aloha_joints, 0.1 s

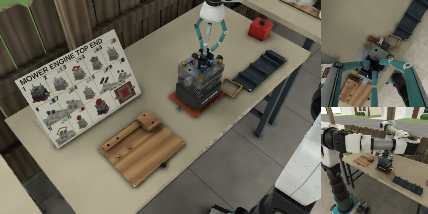R joints 82 64 -74 119 90 -99 -118, 508 -313 252, 0 0 -100, -99 13 0, 29, tips 0 -21 199, 18 10 199, -18 10 200. Torso joints 404. Base. Camera 66 477 1024, 40 -47 -79, -76 -65 0
[1.423, 1.115, -1.286, 2.073, 1.570, -1.732, -2.067, 0.17, 0.000, -0.021, 0.199, 0.018, 0.010, 0.199, -0.018, 0.010, 0.200, 0.404, 0.000, 0.000, 0.000]

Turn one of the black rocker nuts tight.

[1.414, 1.115, -1.277, 2.075, 1.567, -1.734, -2.442, 0.09, 0.000, -0.012, 0.199, 0.010, 0.006, 0.199, -0.014, 0.008, 0.199, 0.404, 0.000, 0.000, 0.000]
